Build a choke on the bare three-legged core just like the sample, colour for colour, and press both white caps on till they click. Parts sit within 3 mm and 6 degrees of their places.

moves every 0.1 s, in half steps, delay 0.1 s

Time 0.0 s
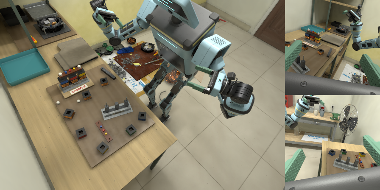C554 R476633463556507417426459447110e468700530 L572630376412507548548501588110e653693373

hold
R500494500e498492508 L500494500
R502482500e496476524 L502482500e500484500
R501466502500500502500e498458534 L501466502500500502500e500470502
R501452502e498444533 L501454502e501456502
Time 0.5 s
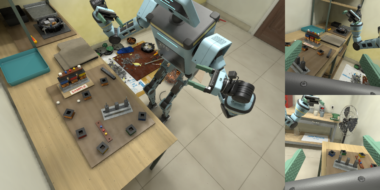C554 R476630463556507417426459447110e467697532 L573627376412507548548502588110e653691372

R501442502498500501500e497434530 L501444502498500501500e502446499
R501444502e500438525 L502446500e502446499
R501454502e505446520 L501454502e501452502
R502458500e508450516 L501458502e501458506
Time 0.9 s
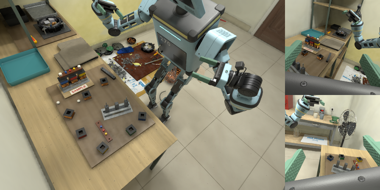C554 R477618463556507417427457447110e466684538 L573615377412506548548503588110e653680372

R502460500e511450515 L502460500e502458509
R500456500e510446517 L502458500e504456509
R500458500e512446517 L500458500e504456509
R500460500e514446518 L500460500e503454511
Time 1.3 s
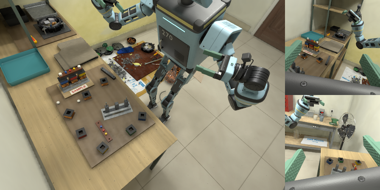C554 R477608463556507417427457447110e468673541 L573605377412506548548503588110e653670373

R498466500e518448521 L498466500e507456514
R497476497e521452524 L497474497e508460516
R495492497502500499500e521464524 L493490494502500499500e508472516
R493506494503500497500e510484517 L493504494503500497500
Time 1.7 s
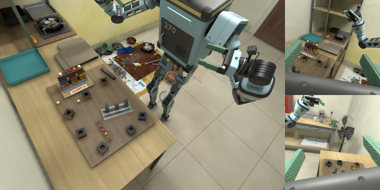C554 R477602463556506417427457447110e472661546 L573598377412506548548503588110e654661376

L497508497
hold
R503492503
hold
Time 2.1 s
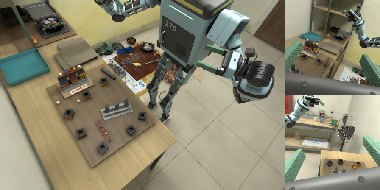C554 R476603462556507417426459447110e473660548 L572600376413507548548501588110e655660377

B501501500
B504504500
B509509499
B515515498
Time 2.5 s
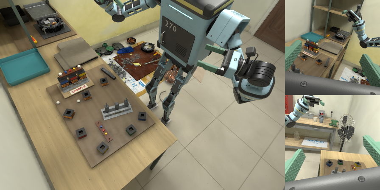C554 R476603462556507417426459447110e473659547 L572600375413507548548502588110e655660376

L499500494 B521521498
B526525498
B529529498
B532532498
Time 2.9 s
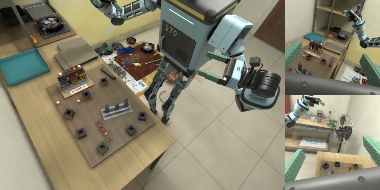C554 R475603449555507417426459447110e473659536 L570600361413507548549502587110e654660364

B534534497
B535535497
B536536497
B536536497
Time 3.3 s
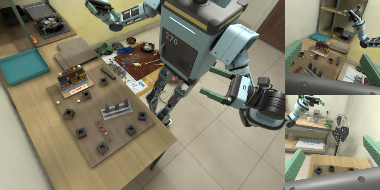C554 R473603428554507416425459448110e472659516 L568600340413507549549502587110e651660343

B535535497
B533532497
B530529497
B525526498
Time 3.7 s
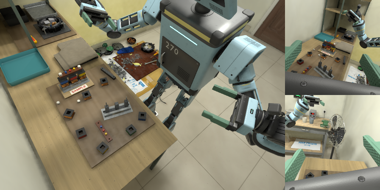C554 R471603408554507416425459449110e470659496 L565600319414507550550501586110e648660321

B521521498
B516516499
B511511499
hold
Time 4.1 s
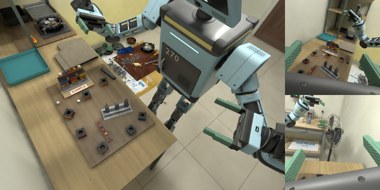C554 R470603396553507416425459449110e470659483 L564600307414507550551501586110e647660307

hold
hold
hold
hold
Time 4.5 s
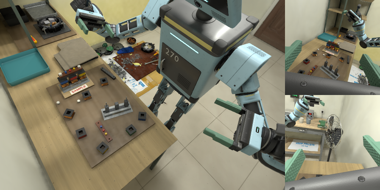C554 R470603397553507416425459449110e470659482 L564599308414507551551502586110e646660306

hold
hold
hold
hold
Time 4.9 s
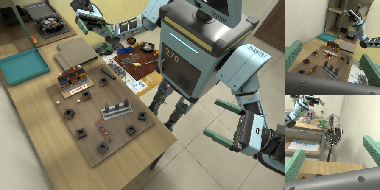C554 R470603396553507416424459449110e470659482 L564599307414507550551502586110e646660306

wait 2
R500502498
R499506494505500497500
R499514487512502495500
R499524479521504491500e495492497
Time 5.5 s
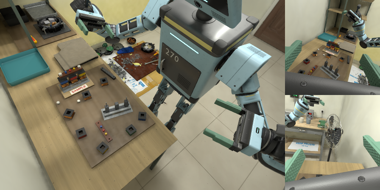C554 R470604396553507416424460448110e469659482 L564599307414507550551502586110e646660306

R499532471528504488500e492490492
R496542464532506485500e490486491
R495554460540510481500e489484495
R493564459546514480500e487480495
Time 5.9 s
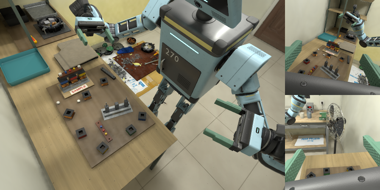C554 R470610390552519417420477445110e468657480 L564599307414507550551502586110e646660306

R491572461552518480500e487478493
R489580462554524480500
R483586467556530481500
R477594474558534481500
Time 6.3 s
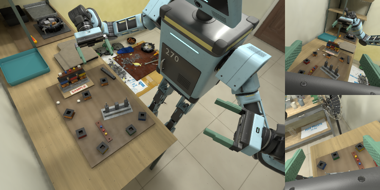C554 R468626381546542422412509454110e465652479 L564599307414507550551502586110e646659306

R473596483560538484500e484472496
R469598491559544485500e484468498
R465596502556548489500e486470499
R460592511553552494500e490472500
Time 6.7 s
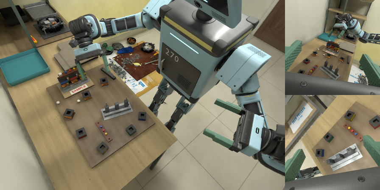C554 R463647377532570436407534490110e462647477 L564600307414507550551501586110e646660306

R454588520548554499500e490474500
R452582528545554503500e492474500
R453576534540554504500e492476500
R452562538533552508500e493476502
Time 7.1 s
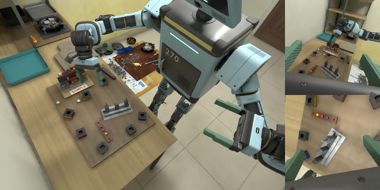C554 R453667381512589457413531539110e460641477 L564600307414507550551501586110e646660306

R453556540531548509500e493482502
R456544539524542510500e494482501
R460536536520536511500e496484501
R466528531516530512500e498486501
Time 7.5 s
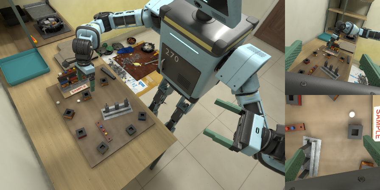C554 R443679389494597477432513572110e458637477 L564600307414507550551501586110e646660306

R473520526512524511500e498490501
R481514520508518508500e498494501
R489508512505510503500e500496500
R497504505502504500500
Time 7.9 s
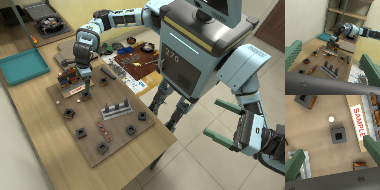C554 R437683395483598488447501585110e458635478 L564600307414507550551501586110e646660306

hold
R502502500500500500500
hold
hold
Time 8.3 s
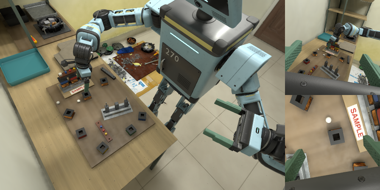C554 R437684396482598489448500586110e458634478 L564600307414507550551501586110e646659306

hold
R500522502500500500488
R499546504500500500467
R499568506
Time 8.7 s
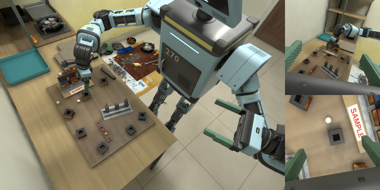C554 R436687396482598489448500586098e458635478 L564599307414507550551502586110e646659306

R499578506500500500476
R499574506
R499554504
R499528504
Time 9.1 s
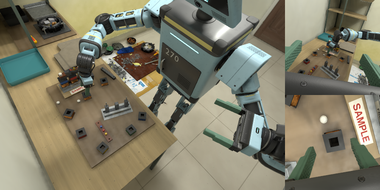C554 R436702397483598489448500586067e460641479 L564599307414507550551502586110e646659306

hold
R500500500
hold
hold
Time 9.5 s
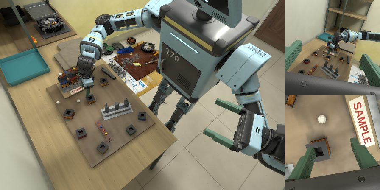C554 R436705397483598489448500586067e461642479 L564599307414507550551502586110e646659306

hold
hold
R508484494500498500500
R516472485
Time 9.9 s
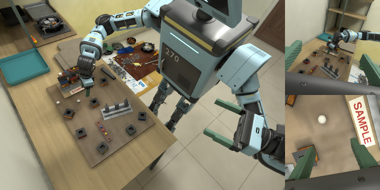C554 R436704397483598489448500586067e461642479 L564599307414507550551502586110e646659306

R534476469500496500500
R547494458500494500500
R542514463
R524526477500498500500
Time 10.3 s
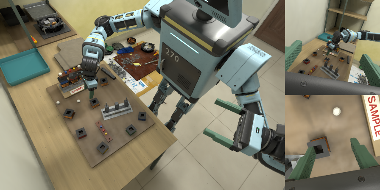C554 R444701390483598488445500584067e460642475 L564599307414507550551502586110e646659306

R511522490
hold
hold
R500500500
R502498499
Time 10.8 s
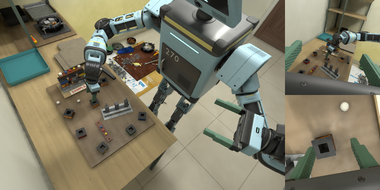C554 R446704388483598488445500583067e461645472 L564599307414507550551502586110e646659306

R508484492500498500500
R516472485500496500500
R521492482500496500500
R521522482500496500500
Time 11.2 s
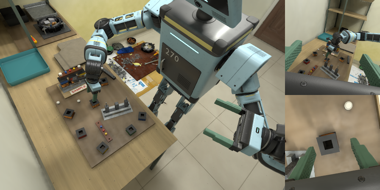C554 R449701386483598488443500582067e460644471 L564599307414507550551502586110e646659306

R513526489
hold
hold
hold
R500520500
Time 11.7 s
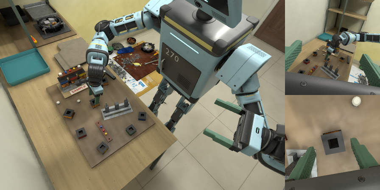C554 R451704384483598488442500582067e461646468 L564599307414507550551502586110e646659306

R500542500e503510497
R500552500
R498544500
R500528500
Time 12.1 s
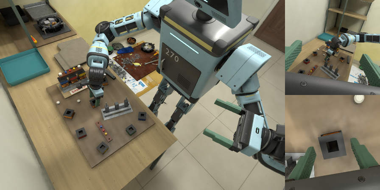C554 R451712384483598488442500582067e462648468 L564600307414507550551501586110e646660306

hold
hold
R500498500502500500469
hold
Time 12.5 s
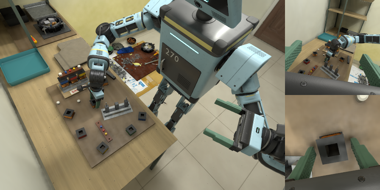C554 R451715384483598488442500582067e463649468 L564599307414507550551502586110e646659306

hold
hold
hold
hold
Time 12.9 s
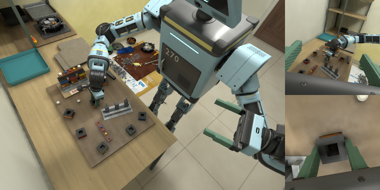C554 R451715384483598489442499582046e463649467 L564599307414507550551502586110e646659306

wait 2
R500478500498502500500
R502454499498504500500
R509426496500506502500
R524414495502508500500
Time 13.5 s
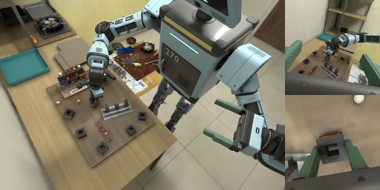C554 R451709384483598488444500583046e462648468 L564599307414507550551502586110e646660306

R538406489500510500500
R553414486500510500500
R566422481500510500500
R575430479500510498500
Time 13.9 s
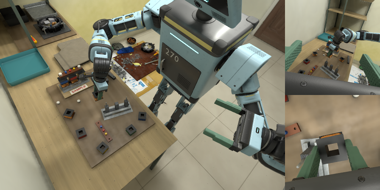C554 R460690382481598489450500587046e460642465 L564599307414507550551502586110e646659306

R584442477500510498500
R588460476500510500500e500480442
R582500477502508500500e503484447
R566536483502508500500e510510459
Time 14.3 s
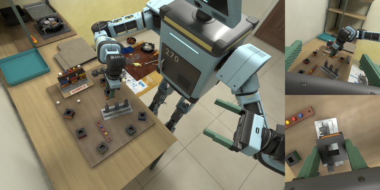C554 R478679377480598491457500590046e460639455 L564600307414507550551501586110e646660306

R542554490500508498500e513528479
R517552496
R502532500498502500500
R500518502
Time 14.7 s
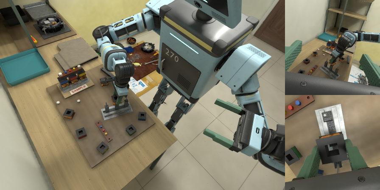C554 R485689375481598492460500592046e462643449 L564599307414507550551502586110e646660306

R500506500
hold
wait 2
R500500500
R500506500
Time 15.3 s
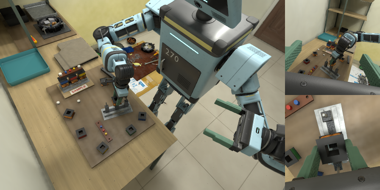C554 R485691375481598492461500592046e462644450 L564599307414507550551502586110e646660306

R500510498
R502510499
R502510499
R500510500
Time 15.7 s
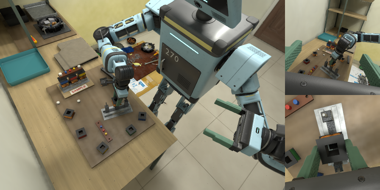C554 R485693375481598492461500592046e463645450 L564599307414507550551502586110e646660306

R500510500
R500510500
R500510500
R500510500
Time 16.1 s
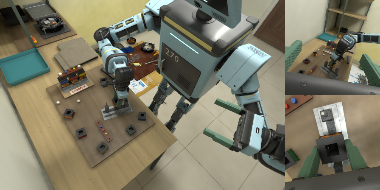C554 R486696375481598492461500592046e463646450 L564599307414507550551502586110e646660306

R500510500
R500510500
R500510500
R500512500
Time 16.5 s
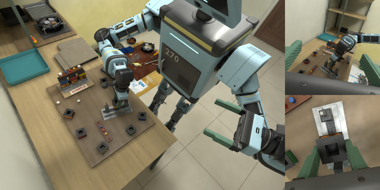C554 R485698375481598492461500592046e463647450 L564599307414507550551502586110e646660306

R500510500
R500510500
R500510500
R500510500
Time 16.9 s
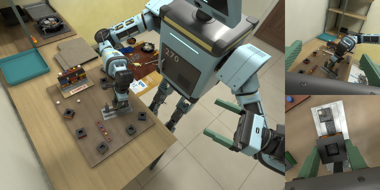C554 R485700375481598492461500592046e464648450 L564599307414507550551502586110e646660306

R500510500
R500510500
R500510500
R500510500
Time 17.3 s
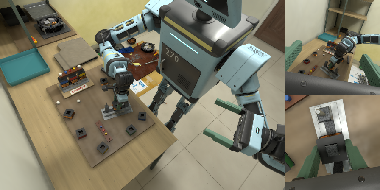C554 R485703375481598492461500592046e464649450 L564599307414507550551502586110e646660306

R500510500
R500510500
R500510500
R500510500
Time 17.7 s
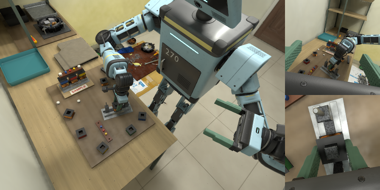C554 R485706375481598492461500592046e465650451 L564599307414507550551502586110e646660306

R500510500
R500512500
R500510500
R500506500
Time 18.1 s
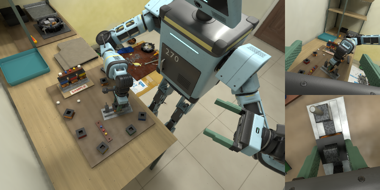C554 R485708375481598491461500592046e465651451 L564599307414507550551502586110e646660306

hold
hold
R500502500500502500512
R500500500
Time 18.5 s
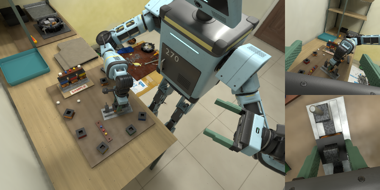C554 R485708375481598492461500592048e465651451 L564600307414507550551502586110e646660306

R500498500
hold
hold
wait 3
R500476500500498500500
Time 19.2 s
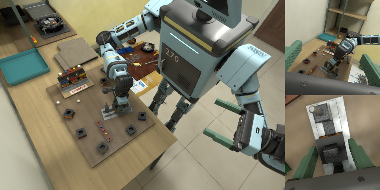C554 R485708375481598492461500592058e465652451 L564599307414507550551502586110e646660306

R500450500500496500500
R490424498498484501500
R479412495497472503500
R455416491495466505500e475442519
